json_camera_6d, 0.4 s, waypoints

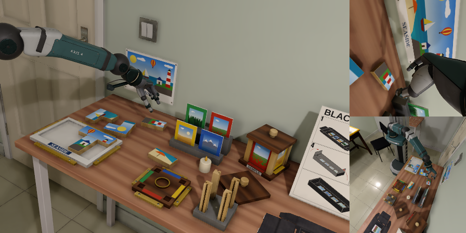R -81 -45 1256, 43 86 27, 32 -42 85, 41, tips 15 8 124, 15 85 126, 6 43 74. Base. Camera 664, 11 -87 -48
{"arm": {"position": [-0.081, -0.045, 1.256], "rotation": [-0.844, 0.280, 0.457, 0.318, -0.424, 0.848], "gripper": 0.041, "thumb": [0.015, 0.008, 0.124], "index": [0.015, 0.085, 0.126], "middle": [0.006, 0.043, 0.074]}, "base": [0.000, 0.000, 0.000]}

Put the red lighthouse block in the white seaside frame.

{"arm": {"position": [-0.087, 0.021, 1.293], "rotation": [-0.846, 0.279, 0.455, 0.317, -0.424, 0.848], "gripper": 0.041, "thumb": [0.015, 0.008, 0.124], "index": [0.016, 0.085, 0.126], "middle": [0.006, 0.043, 0.074]}, "base": [0.000, 0.000, 0.000]}
